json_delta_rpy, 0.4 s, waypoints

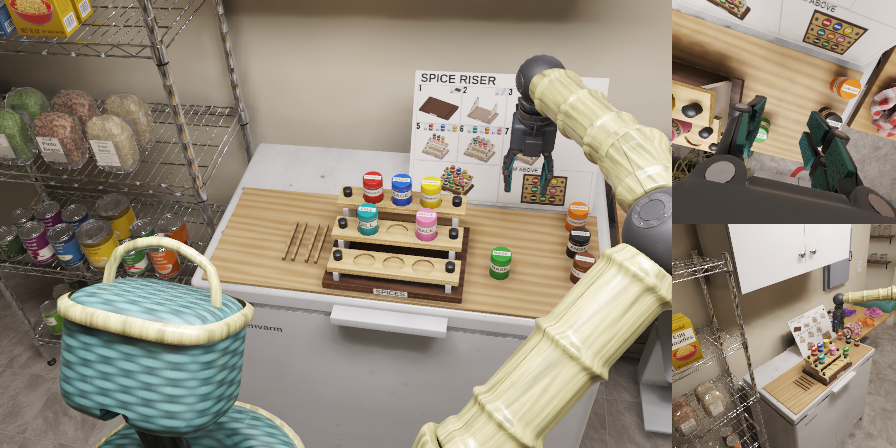R 796 -466 186, -1 1 -100, -12 -99 -1, 56. Camera -277 -271 1077, 72 14 -68, 11 -99 -8

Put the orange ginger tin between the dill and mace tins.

{"arm": {"position": {"x": 46.8, "y": -127.0, "z": -84.2}, "rotation": {"roll": -0.4, "pitch": -0.2, "yaw": 0.0}}}
